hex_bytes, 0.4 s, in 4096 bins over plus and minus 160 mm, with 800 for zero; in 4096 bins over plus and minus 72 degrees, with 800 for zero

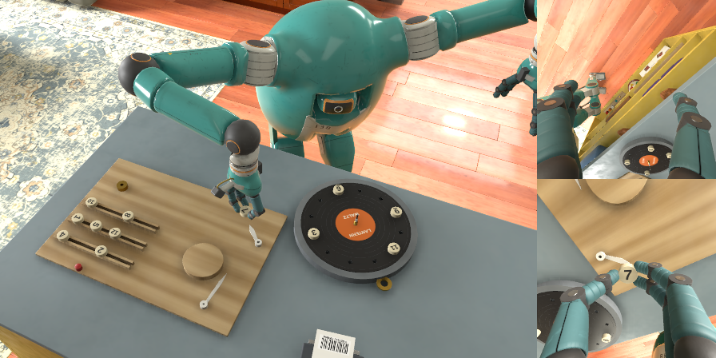R -53 899 688, 0 100 -1, -66 0 75, 18, tips 0 -17 145, 12 18 147, -12 16 146. L 630 801 930, 1 100 0, 23 0 -97, 126, tips 0 75 145, 12 -74 147, -12 -74 146. Base. Camera 986, 0 75 66, 100 0 0

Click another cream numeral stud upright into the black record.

28C5BC8007FC80556EFAB800800800800800800800800800800800800800800800000800800800800800800800800800800800800
